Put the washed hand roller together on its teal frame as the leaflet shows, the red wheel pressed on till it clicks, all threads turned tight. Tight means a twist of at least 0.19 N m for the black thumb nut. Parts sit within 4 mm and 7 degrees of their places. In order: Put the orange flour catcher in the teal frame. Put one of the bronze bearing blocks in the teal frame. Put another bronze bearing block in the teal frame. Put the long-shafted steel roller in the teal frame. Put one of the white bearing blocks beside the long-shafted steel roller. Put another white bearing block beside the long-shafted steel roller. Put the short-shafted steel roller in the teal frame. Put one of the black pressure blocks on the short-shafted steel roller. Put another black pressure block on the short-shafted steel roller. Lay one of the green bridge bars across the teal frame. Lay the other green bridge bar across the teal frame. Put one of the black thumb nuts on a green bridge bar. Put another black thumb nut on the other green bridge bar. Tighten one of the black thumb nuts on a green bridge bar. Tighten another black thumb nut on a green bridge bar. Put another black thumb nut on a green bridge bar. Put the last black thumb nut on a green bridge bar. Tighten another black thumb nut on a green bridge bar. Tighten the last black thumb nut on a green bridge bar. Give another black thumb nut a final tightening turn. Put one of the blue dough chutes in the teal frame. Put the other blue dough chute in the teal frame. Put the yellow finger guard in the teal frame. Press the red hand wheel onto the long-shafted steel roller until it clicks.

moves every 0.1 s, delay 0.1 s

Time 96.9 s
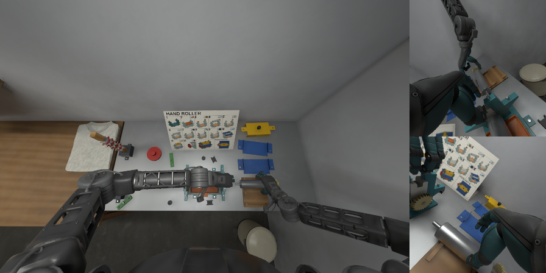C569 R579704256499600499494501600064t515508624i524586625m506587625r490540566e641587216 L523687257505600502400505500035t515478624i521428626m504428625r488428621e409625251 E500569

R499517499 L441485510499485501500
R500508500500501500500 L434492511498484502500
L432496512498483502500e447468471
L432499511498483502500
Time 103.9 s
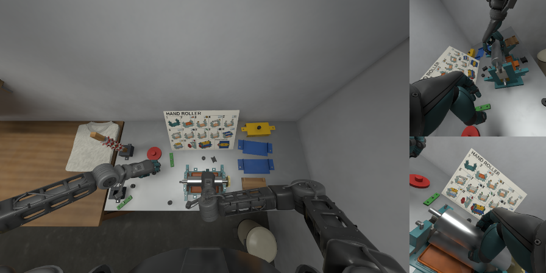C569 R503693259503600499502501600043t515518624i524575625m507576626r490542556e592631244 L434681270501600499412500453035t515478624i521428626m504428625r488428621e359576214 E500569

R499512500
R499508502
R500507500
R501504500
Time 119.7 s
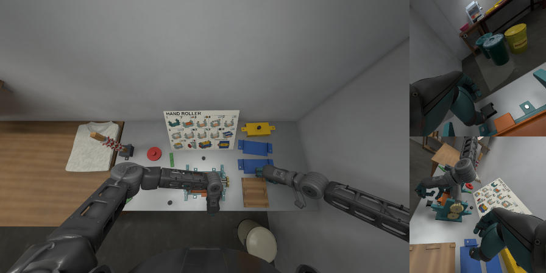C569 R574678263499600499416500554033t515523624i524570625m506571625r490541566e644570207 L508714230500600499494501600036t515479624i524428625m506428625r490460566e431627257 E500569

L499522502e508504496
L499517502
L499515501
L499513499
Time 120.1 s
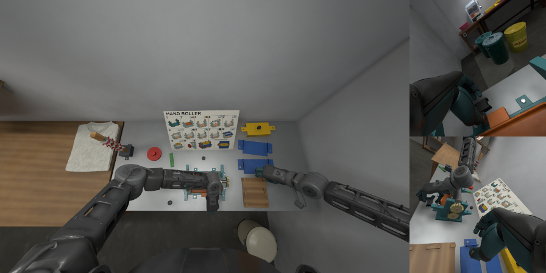C569 R574678263499600499416500554033t515523624i524570625m506571625r490541566e644570207 L508721231500600499494501600036t515479624i524428625m506428625r490460566e434629256 E500569

L500508500
L500503500
hold
hold
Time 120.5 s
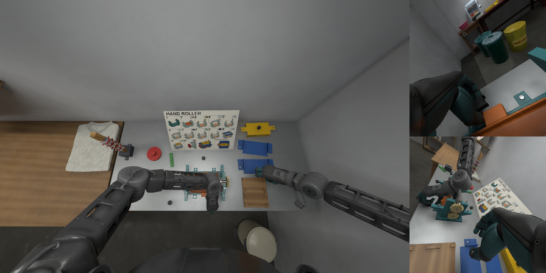C569 R574678263499600499416500554033t515523624i524570625m506571625r490541566e644570207 L508725231500600499494501600036t515479624i524428625m506428625r490460566e435630254 E500569

Lt500496500i500504500m500504500
hold
Li500504500m500504500
Lt500497500i500504500m500504500
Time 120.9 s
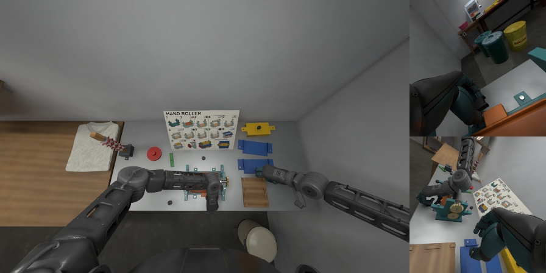C569 R574678263499600499416500554033t515523624i524570625m506571625r490541566e644570207 L508725231500600499494501600030t515476624i524431625m506431625r490460566e435630254 E500569

Lt500497500i500504500m500504500
Lt500497500i500505500m500504500
Lt500497500i500505500m500504500
Lt500501500i500502500m500504500
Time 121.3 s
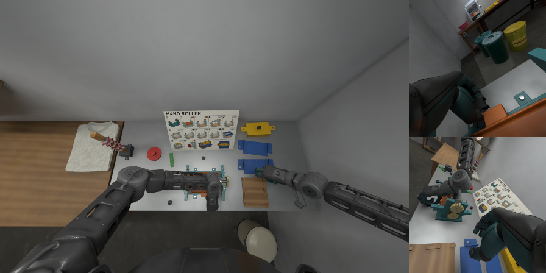C569 R574678263499600499416500554033t515523624i524570625m506571625r490541566e644570207 L508725231500600499494501600023t515474624i524436625m506435625r490460566e435630254 E500569

Lt501497500m500501500
Lt501491498i499503499m500502499r500500498
Lt502484496i499505498m500504498r500500497
Li499506498r500500497
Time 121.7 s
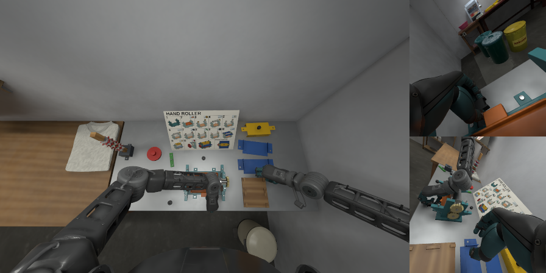C569 R574678263499600499416500554033t515523624i524570625m506571625r490541566e644570207 L508725231500600499494501600021t515473624i524437625m506436625r490460565e435630254 E500569

L500498500t501486496i499508498m500507497r500500497
L500487500500499500500r500500497
L500475501500497500500r500500497
L500469502500491500500r500500497
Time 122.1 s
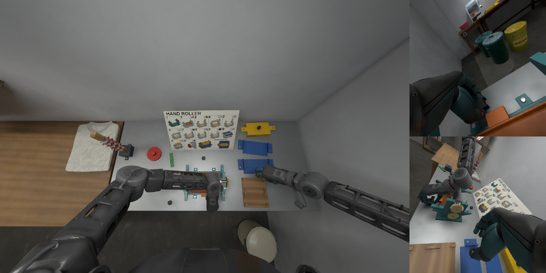C569 R574678263499600499416500554033t515523624i524570625m506571625r490541566e644570207 L508722231500600499493501600020t515472624i524437625m507436625r490460561e434629255 E500569

L501468502500484500500
L501466503500476500500r500499497
L502463504500471500500e465489501
L502462506500469500500
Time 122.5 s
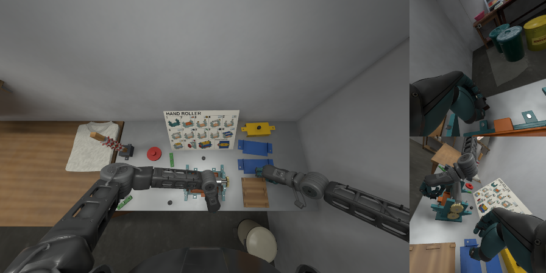C569 R574678263499600499416500554033t515523624i524570625m506571625r490541566e644570207 L508706233500600500461500592020t515472624i524437625m507436625r490459557e420625257 E500569

L504462508500468500500r500499499
L506463511499467500500
L509465514499467500500
L512468518500467500500
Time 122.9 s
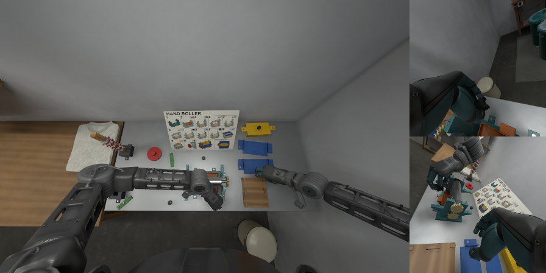C569 R574678263499600499416500554033t515523624i524570625m506571625r490541566e644570207 L510692236500600499428500569020t515472624i524437625m507436625r490458556e410622255 E500569

L514472521500468500500
L517478525500468499500
L520485528500468499500
L521494527500471500500
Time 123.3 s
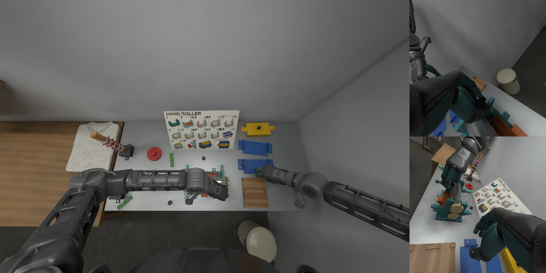C569 R574678263499600499416500554033t515523624i524570625m506571625r490541566e644570207 L517681246500600499404500529020t515472624i524437625m507436625r490458556e405623252 E500569

L520501525500477500500
L519509524500485500500
L518515522500493500500
L512517514
